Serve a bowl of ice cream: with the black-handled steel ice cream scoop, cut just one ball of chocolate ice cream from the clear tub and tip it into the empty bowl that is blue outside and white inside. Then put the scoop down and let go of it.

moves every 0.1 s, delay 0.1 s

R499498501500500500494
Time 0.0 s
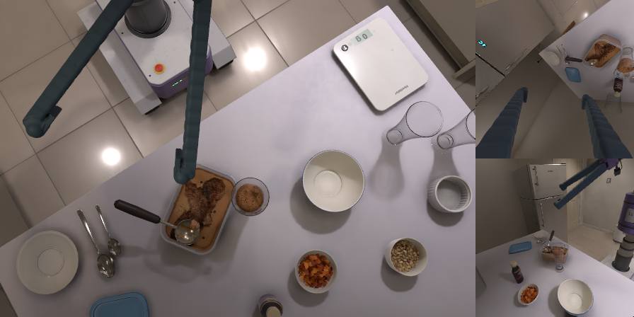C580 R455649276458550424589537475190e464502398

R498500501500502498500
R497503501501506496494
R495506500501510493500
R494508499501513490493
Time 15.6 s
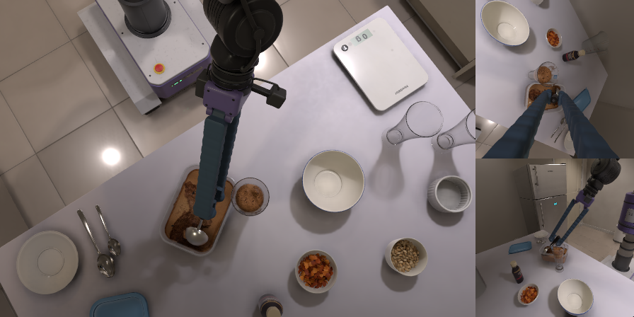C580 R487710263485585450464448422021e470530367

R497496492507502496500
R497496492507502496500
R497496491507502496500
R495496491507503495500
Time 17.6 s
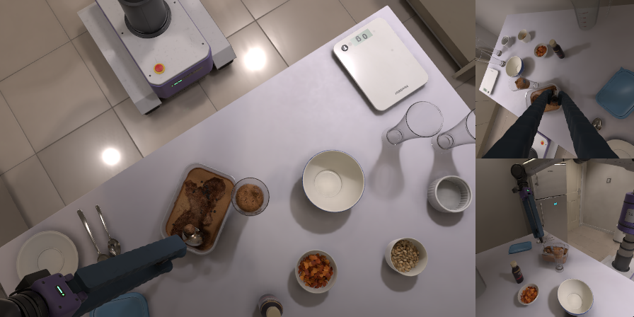C580 R466709236543588519438545436021e416594322

R496506502502502497500
R499504502501501500500
hold
hold
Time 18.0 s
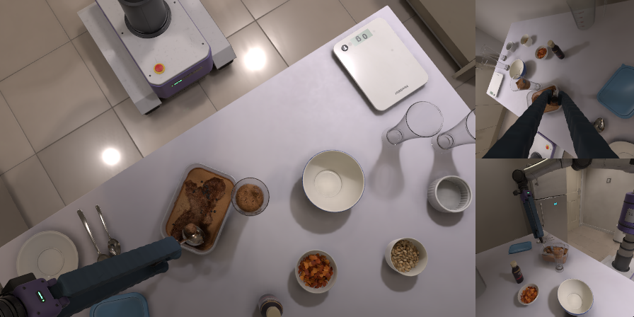C580 R465710236546586520438548438021e414598321

R503498506498500503500
R505492509495499505500
R509488512492497508500
R512486513491495511500
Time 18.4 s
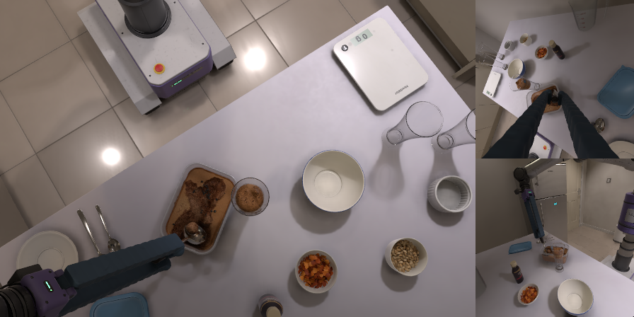C580 R468708238542590514437540434021e418578326

R515489512490494513500
R517491513490493514500
R516491514489493515500
R517492515489493514500
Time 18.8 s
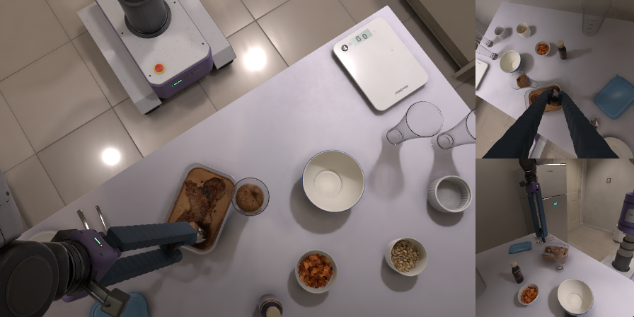C580 R474705243523597502438516423021e433553338

R517494516488493514500
R515497516488494513500
R514498517488494513500
R512500518487494512500
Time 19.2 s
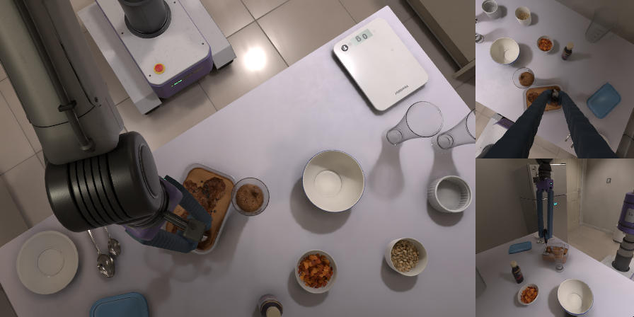C580 R482704250504599483446488417021e448536352

R510501516488495510500
R507501513491496507500
R504501510493497505500
R502503509494497505500
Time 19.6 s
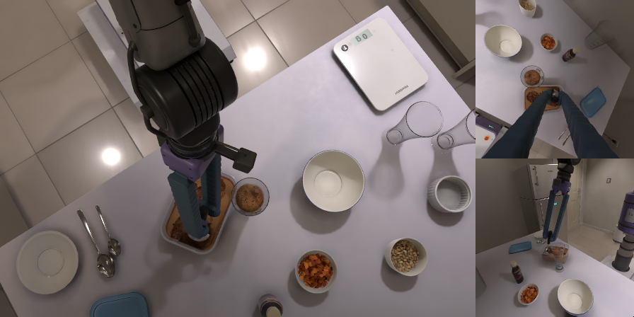C580 R485705256495594468454469417021e457529361

R502502510493497505500
R502501509493498504500
R502502508493498504500
R502503508494498504500
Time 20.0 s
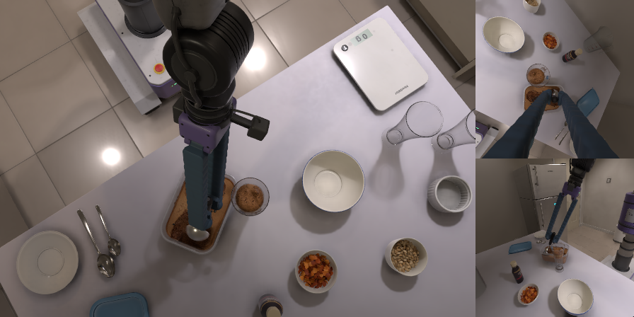C580 R487707260491590457459458419021e463527365

R502503508494498504500
R501503508493498503500
R501503508493498503500
R502503508493498504500
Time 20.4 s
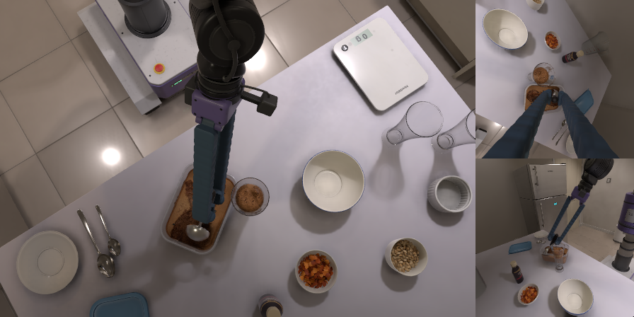C580 R487709263489585448464448422021e468528368

R502504508492498504500
R501506509491497504500
R502508512489496505500
R503510512488496506500
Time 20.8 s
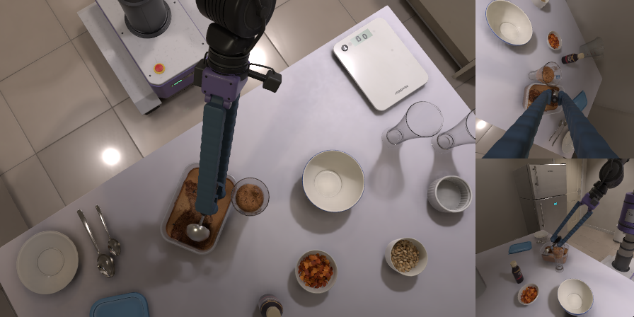C580 R488713267486576437471436429021e477532370

R504509508491497504500
R502507504496499502500
R499505501
R499504500501500499500
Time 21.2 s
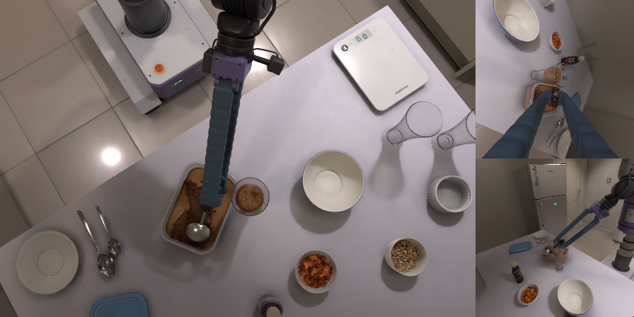C580 R489717269485570430476429434021e484539369

R498501497504501498500
R496498493507502497500
R496494490510503495500
R495492489511504495500
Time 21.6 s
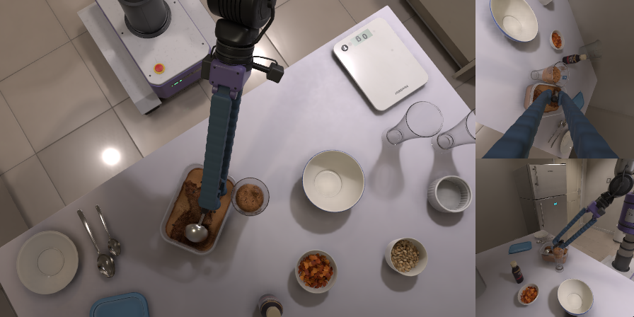C580 R488716267486576437472436429021e478536368

R496492489510504495500
R497493490508503495500
R497495491506502496500
R496496491506502496500
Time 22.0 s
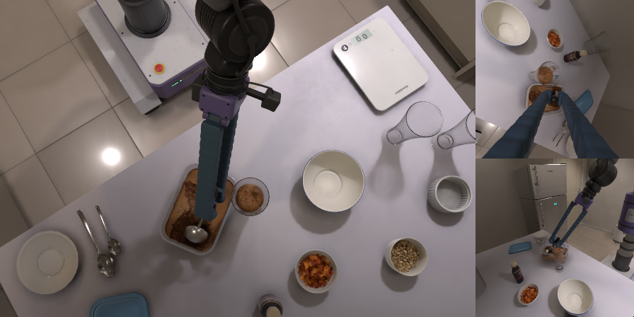C580 R487713262488586450464449422021e469531366

R496496492505502497500
R496497493505502497500
R495498493505502497500
R495498493505502497500
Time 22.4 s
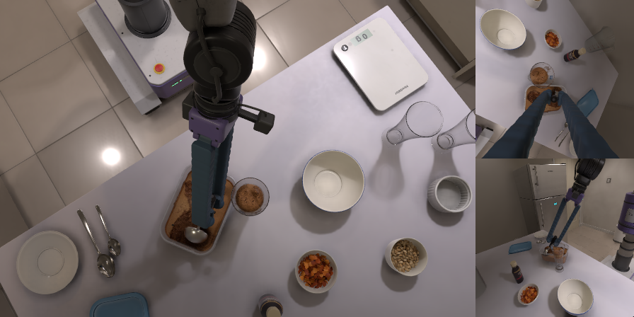C580 R487712259491590458459458419021e464531363

R494498492506502496500
R494498492506503496500
R493499491507503496500
R492499490508503495500
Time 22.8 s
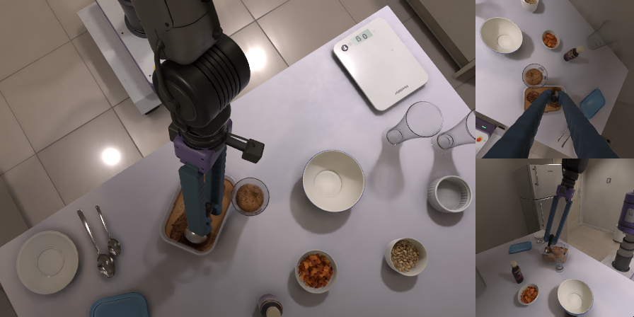C580 R485710255495595469454470416021e458533358

R491499489509504494500
R490500488510504493500
R488501486512505492500
R486502484513506490500
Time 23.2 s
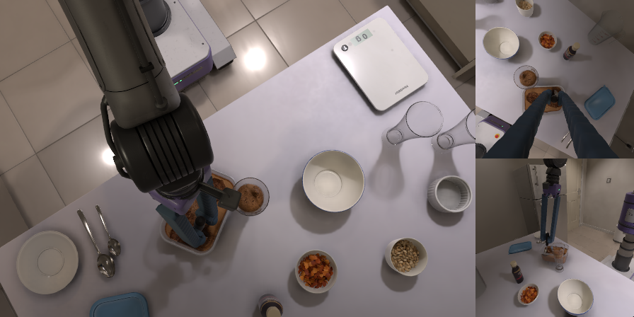C580 R482709249503599485447488416021e450541349

R484503484514507488500
R483505486513507487500
R483507487512508487500
R482508490512508487500
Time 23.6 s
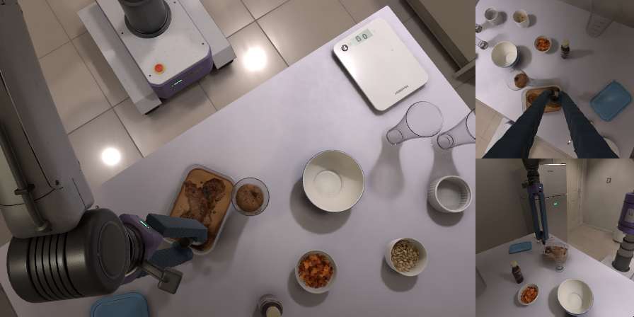C580 R476709241520598504439515422021e436560335

R482510492512508486500
R482511495511508486500
R482512497509508487500
R485511499508507489500
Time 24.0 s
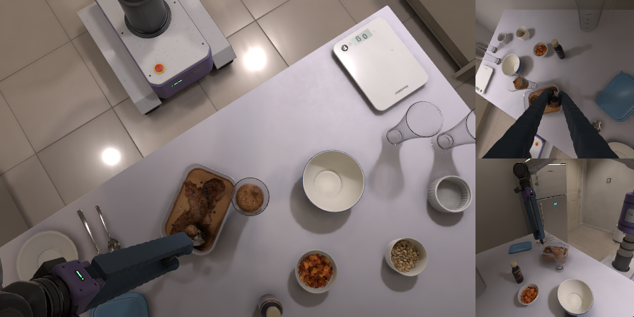C580 R469711237540590515437539433021e419583324

R490508501506505492500
R494506503
R498503504501501499500
hold
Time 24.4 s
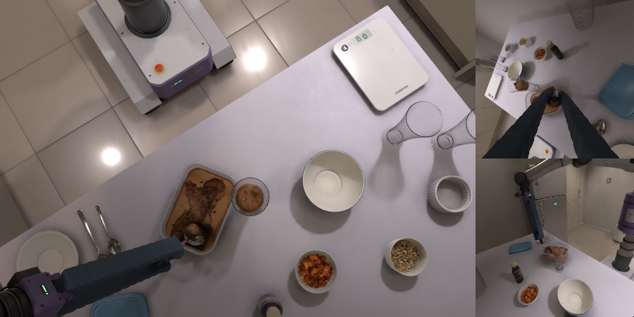C580 R466713236548586518438548438020e413593322

R499502503501500501500
hold
hold
R502496507498500503500
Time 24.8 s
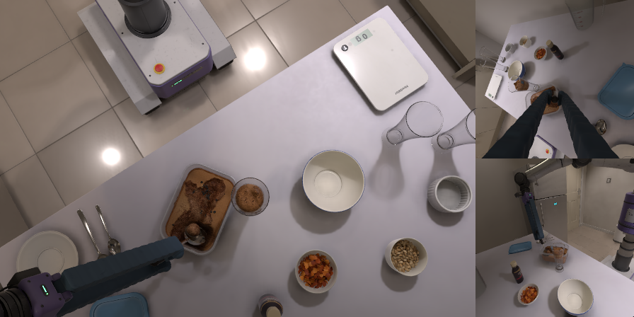C580 R466713236548586518438548438020e413594322

R505491511495498506500
R510486514491496510500
R513486513489494513500
R516488513489493515500
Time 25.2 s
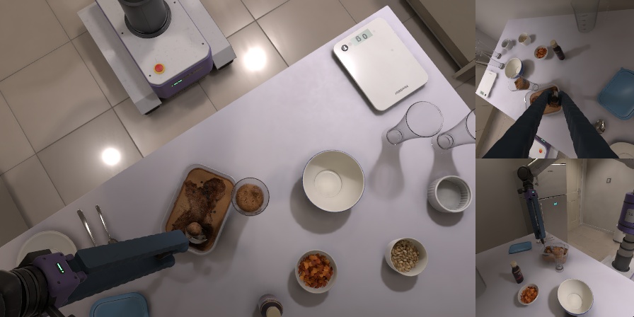C580 R470709240538592509436533430020e421567330

R517492513490493515500
R516493513489493514500
R516494514489493513500
R515495515489493513500
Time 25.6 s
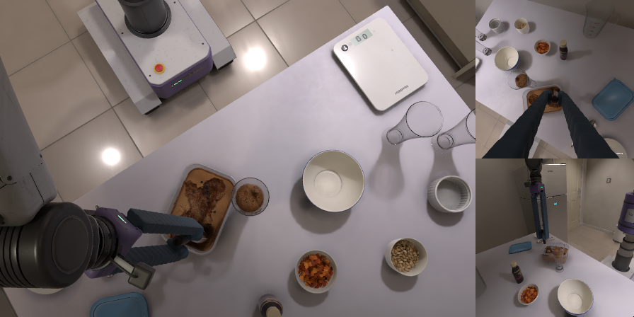C580 R477707245519598494440507420020e437546342

R514497515488493513500
R512499516488494512500
R511500516488495511500
R508501514490496509500
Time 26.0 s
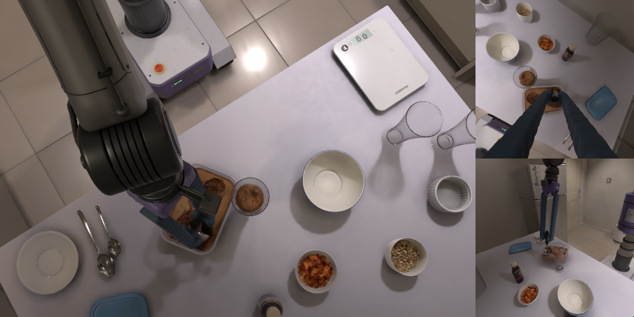C580 R483707252503597476449481416020e451534355

R505502511492496507500
R503501509493497505500
R502501509493498504500
R502501508494498504500
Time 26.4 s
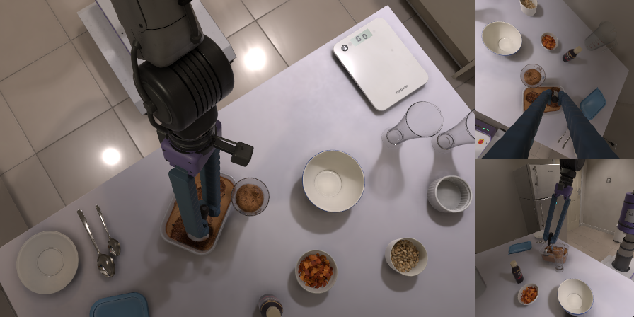C580 R485709256497593464455466417020e458530361

R501502507494498504500
R501502507495498504500
R502501507494498503500
R502500506494498503500
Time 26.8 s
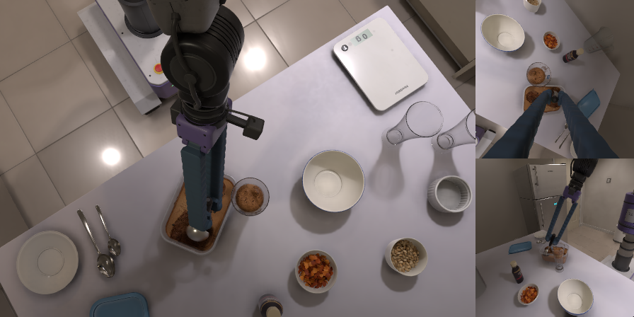C580 R486710259493589456459457419020e462529364

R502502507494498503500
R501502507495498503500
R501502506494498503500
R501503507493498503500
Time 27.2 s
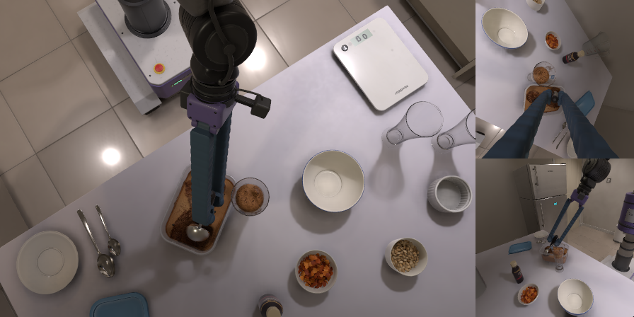C580 R487712262491585448464449422020e467530366

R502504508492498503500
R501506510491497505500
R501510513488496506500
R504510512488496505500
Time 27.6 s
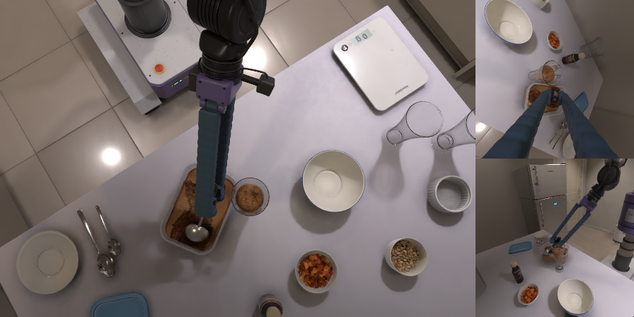C580 R487716266489576436472436429020e476535367

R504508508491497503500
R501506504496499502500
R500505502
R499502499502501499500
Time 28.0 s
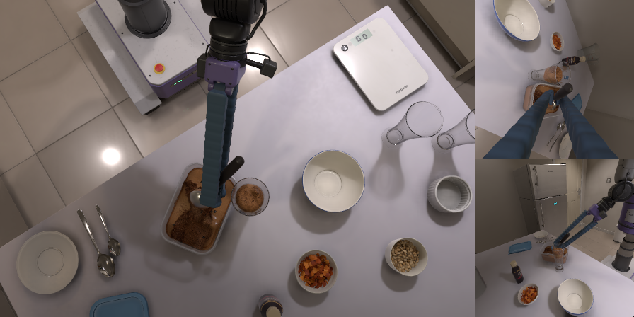C580 R488720268488570429476429434008e483541366

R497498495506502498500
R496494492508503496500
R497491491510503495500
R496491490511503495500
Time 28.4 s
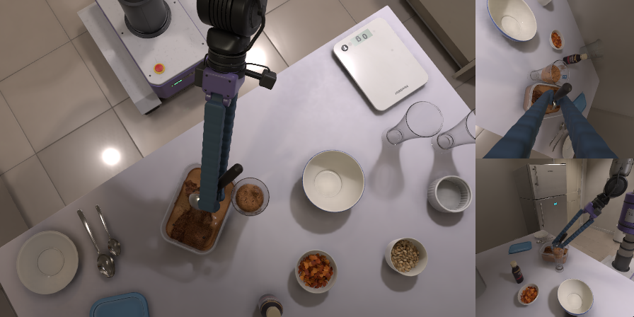C580 R488719265488577438470437428008e476536365

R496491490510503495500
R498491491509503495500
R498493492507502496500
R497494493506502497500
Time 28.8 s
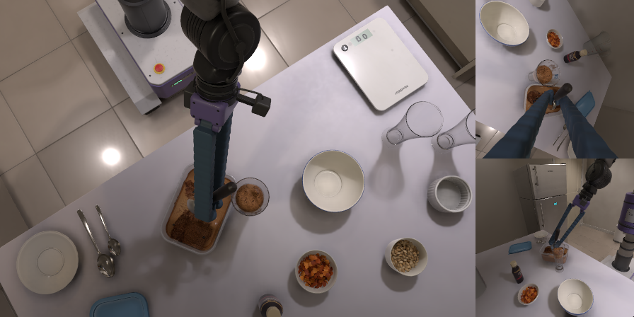C580 R487716261492586450463450422008e467532363

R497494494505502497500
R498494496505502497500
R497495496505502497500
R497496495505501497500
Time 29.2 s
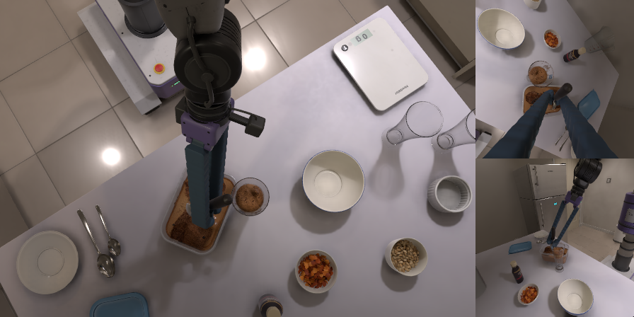C580 R486715258494590457458458419008e462532361

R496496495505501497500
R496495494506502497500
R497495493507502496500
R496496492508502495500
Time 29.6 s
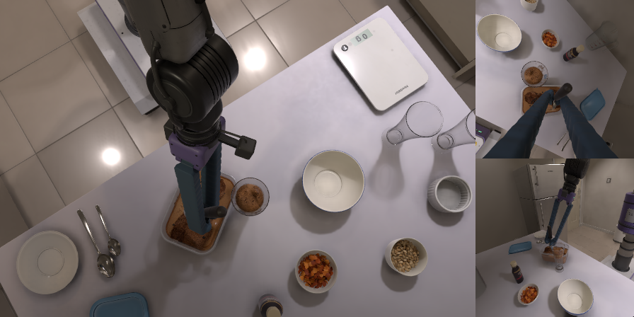C580 R485713255497594465454468417008e458534358

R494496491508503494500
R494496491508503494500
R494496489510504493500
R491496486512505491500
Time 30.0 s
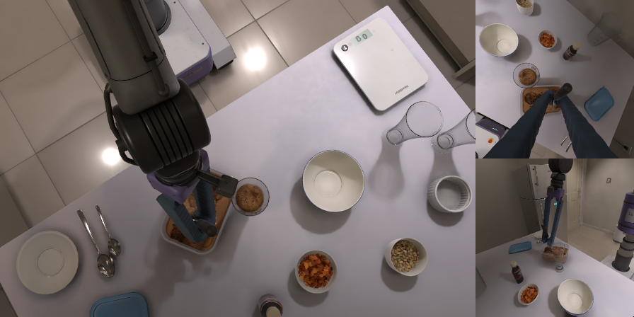C580 R482712250503598479448483416008e451539351

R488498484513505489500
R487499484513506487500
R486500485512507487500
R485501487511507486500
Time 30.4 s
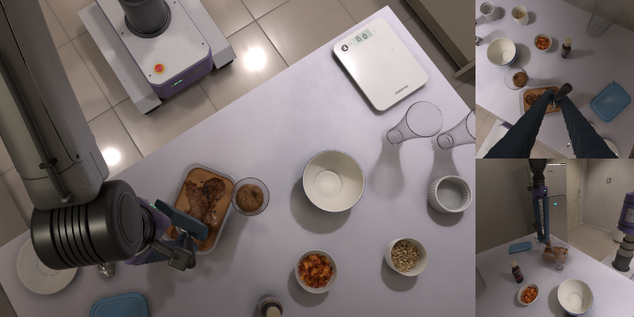C580 R477713243518598499440510421008e438555337

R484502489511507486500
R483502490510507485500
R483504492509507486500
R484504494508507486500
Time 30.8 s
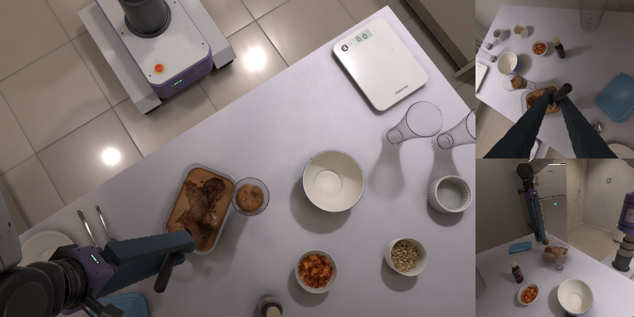C580 R470714238537592512437534431007e422576327

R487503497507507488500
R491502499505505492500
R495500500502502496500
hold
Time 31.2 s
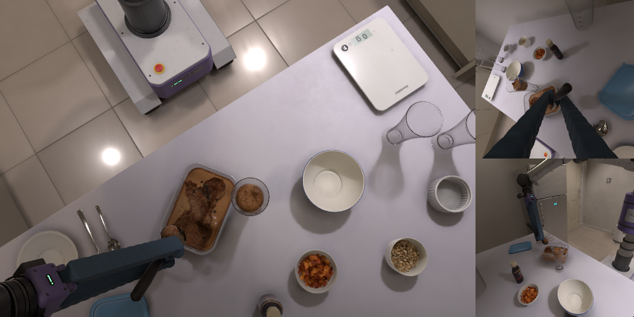C580 R466716237550585515438548438007e412588323

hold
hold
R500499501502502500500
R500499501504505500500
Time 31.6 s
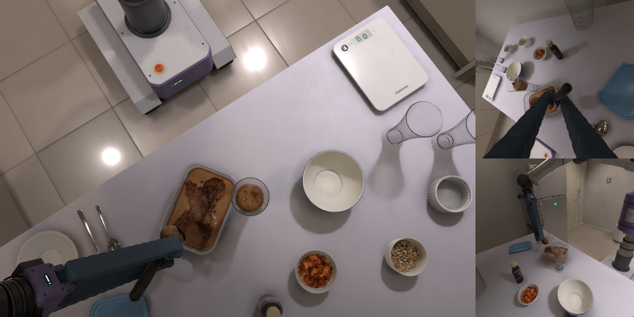C580 R466716237550585516437548439007e412589323

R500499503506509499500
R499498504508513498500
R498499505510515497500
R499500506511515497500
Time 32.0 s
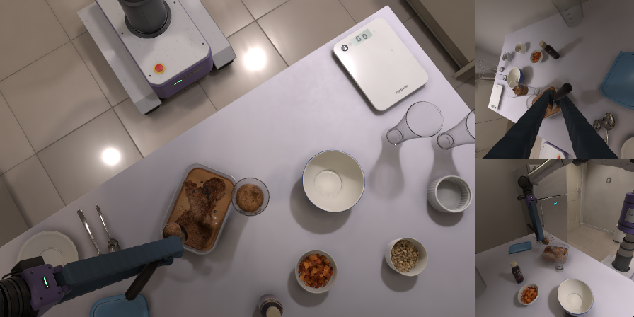C580 R466716238554582516429556457007e409590323

R500501506511515498500
R500500507510515498500
R500499507510515498500
R499499507511515498500
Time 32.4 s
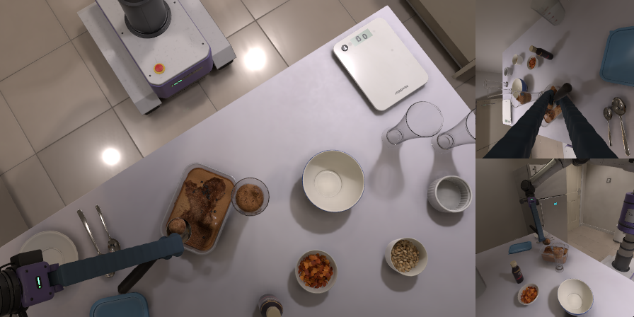C580 R467717241561578516424563484007e405590323

R499499507511515498500
R500500508511515498500
R501499509510515498500
R501499509510515498500
